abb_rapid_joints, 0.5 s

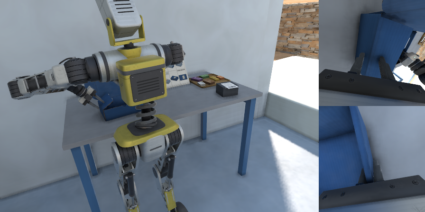R joints 79 38 -116 115 45 -66 94, 404 -140 18, 34 -1 -94, -2 -100 1, 9. L joints 69 55 -91 104 107 -49 34, 411 121 91, -2 -63 -78, -1 -78 63, 39. Torso joints 442. Base. Camera -783 275 575, 82 -39 -42, -46 -88 -8
T_ROB_R: MoveAbsJ [79.2,38.3,-115.8,115.2,44.7,-65.5,94.3], vmax, fine, tool0;
T_ROB_R: g_MoveTo 9.1;
T_ROB_L: MoveAbsJ [69.4,54.9,-91.0,103.6,106.7,-49.4,33.8], vmax, fine, tool0;
T_ROB_L: g_MoveTo 39.3;
Set_torso [442.2];
Set_base [0.0,0.0,0.0];

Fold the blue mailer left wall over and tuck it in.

T_ROB_R: MoveAbsJ [78.0,37.9,-116.2,114.3,42.3,-64.6,95.3], vmax, fine, tool0;
T_ROB_R: g_MoveTo 6.8;
T_ROB_L: MoveAbsJ [75.4,49.4,-99.0,111.2,77.3,-52.1,63.2], vmax, fine, tool0;
T_ROB_L: g_MoveTo 35.8;
Set_torso [441.4];
Set_base [-0.1,0.0,0.0];
